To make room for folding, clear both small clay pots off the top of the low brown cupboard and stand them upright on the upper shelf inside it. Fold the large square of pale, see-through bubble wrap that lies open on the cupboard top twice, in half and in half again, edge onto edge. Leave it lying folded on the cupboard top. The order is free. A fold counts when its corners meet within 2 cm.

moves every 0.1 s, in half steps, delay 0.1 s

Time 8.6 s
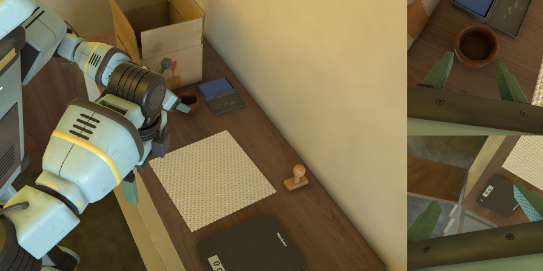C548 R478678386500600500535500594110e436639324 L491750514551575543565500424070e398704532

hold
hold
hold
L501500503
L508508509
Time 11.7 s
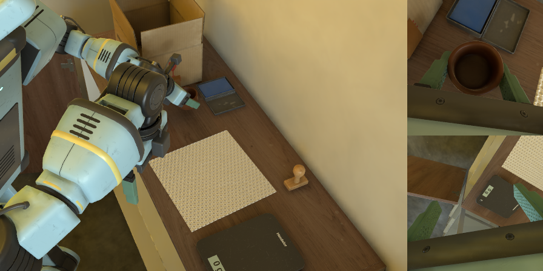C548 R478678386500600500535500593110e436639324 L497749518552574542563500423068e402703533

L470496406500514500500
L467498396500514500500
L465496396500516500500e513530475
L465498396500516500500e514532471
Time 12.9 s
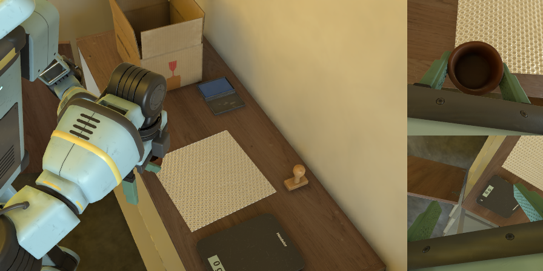C548 R478678386500600500535500594110e436639324 L472749455562574524536500407068e405724510

L430542437500512500500e464516474
L434562457500512500500
L454584485
L479598508497504501500
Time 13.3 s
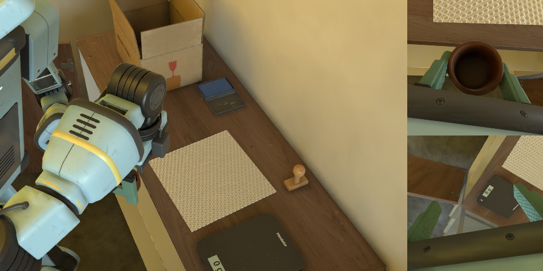C548 R478678386500600500535500594110e435639324 L458758441565574518527501404068e398728503

L501604523e497488522
L516602528499498502500e511494512
L527600528500496500500e515502499
L534596526500496500500e516506489
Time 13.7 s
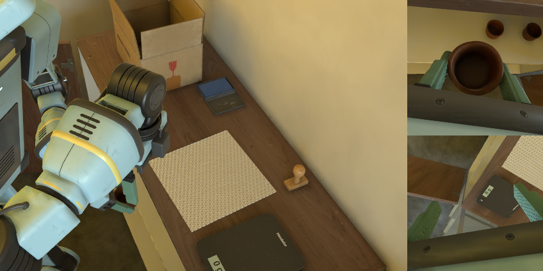C548 R478678386500600500535500593110e436639324 L457780444565574517525500403068e396726507

L536596526500494500500e517510480
L538594525500492500500e519514475
L534590526499492502500e518516470
L532580525499490502500e519514468
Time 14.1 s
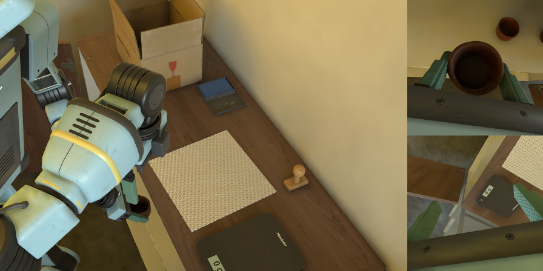C548 R478678386500600500535500594110e435639324 L465801450564574520530500405068e400729503

L525558521500492500500
L515540513500494500500
L506520506
hold
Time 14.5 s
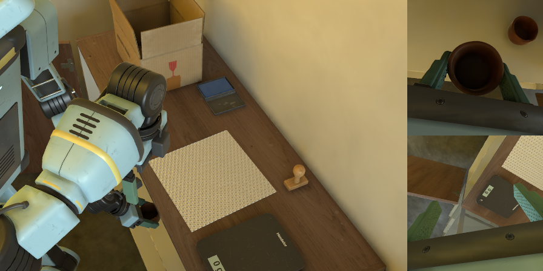C548 R478678386500600500535500594110e435639324 L470815454563574524535500406068e403731497

hold
hold
L504514508500496500500
L509534518500492500500
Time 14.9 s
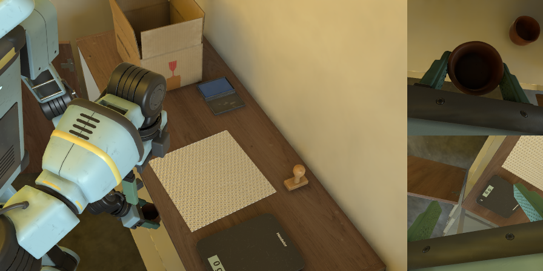C548 R478678386500600500535500593110e435639324 L471816455562574524536500407068e403731496

L515556530500488500500
L517572544500482500500
L512578559500476500500
L507574563500474500500
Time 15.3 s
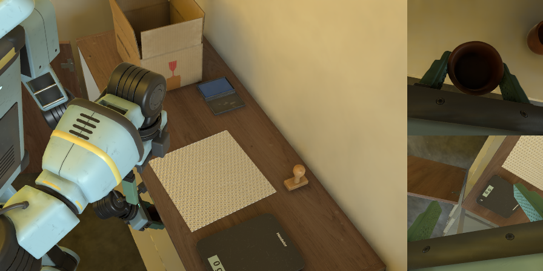C548 R478678386500600500535500593110e435639324 L474829463559574531546500411068e406734490

L507566549500482500500
L506556525500490500500
L505540510
L501526503
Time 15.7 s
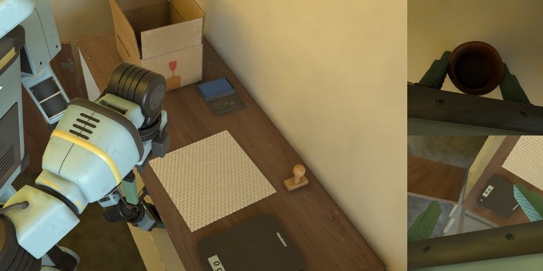C548 R478678386500600500535500594110e435639324 L475842471556574538556500417068e412736477

L497514501
hold
hold
hold
L497504501499500502524
